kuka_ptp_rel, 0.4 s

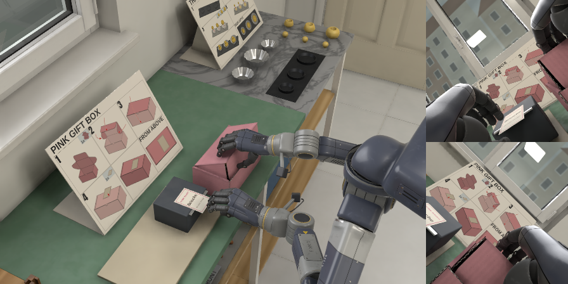R joints -35 30 -16 80 -20 -42 22, 537 200 125, 51 23 -83, 66 51 55, 54, tips 15 13 124, 21 82 126, 4 80 125, -13 76 122, -27 78 109. L joints -71 -53 36 118 -65 -61 106, 430 332 105, 69 30 -66, -60 -26 -75, 26, tips 15 -27 125, 21 -67 126, 4 -68 126, -13 -68 122, -27 -70 109. Torso joints 532. Camera -306 964 1212, 57 -47 -67, -64 -77 0

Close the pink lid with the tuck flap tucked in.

R: PTP_REL {A1 1.24, A2 5.80, A3 1.04, A4 -0.40, A5 14.29, A6 -14.79, A7 -6.59}
R: GRIP(61.9)
R: SET_thumb({thumb_x 0.1, thumb_y -3.1, thumb_z 0.0})
R: SET_index({index_x 0.0, index_y 4.9, index_z 0.0})
R: SET_middle({middle_x 0.0, middle_y 4.5, middle_z 0.0})
R: SET_ring({ring_x 0.0, ring_y 4.3, ring_z 0.0})
R: SET_little({little_x -0.1, little_y 4.3, little_z 0.0})
L: PTP_REL {A1 -3.89, A2 3.93, A3 4.54, A4 -7.45, A5 -3.29, A6 1.06, A7 3.14}
L: GRIP(8.9)
L: SET_thumb({thumb_x 0.1, thumb_y -5.9, thumb_z 0.0})
L: SET_index({index_x 0.0, index_y 8.4, index_z 0.1})
L: SET_middle({middle_x 0.0, middle_y 8.0, middle_z -0.3})
L: SET_ring({ring_x 0.0, ring_y 6.2, ring_z 0.0})
L: SET_little({little_x -0.2, little_y 5.2, little_z 0.1})
